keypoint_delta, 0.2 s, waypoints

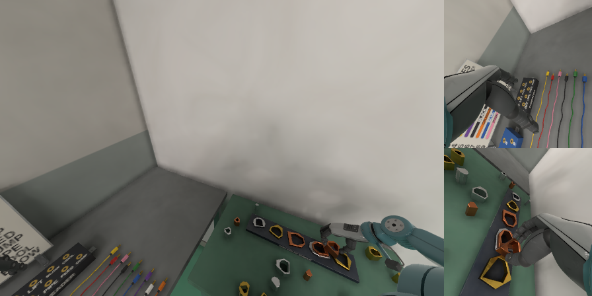R 432 615 311, -1 100 1, -72 -1 69, 35, tips 16 20 125, 24 71 125, 6 70 126. L -471 433 113, 0 100 0, 42 0 -91, 96, tips 15 12 123, 21 -106 124, 4 -106 125. Base. Head -25 30. Camera 689, 0 50 87, 100 0 0

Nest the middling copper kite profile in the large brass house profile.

R532506479494500516505500484t502522495i499490498m500489496 L500499501 B500500500 E501501
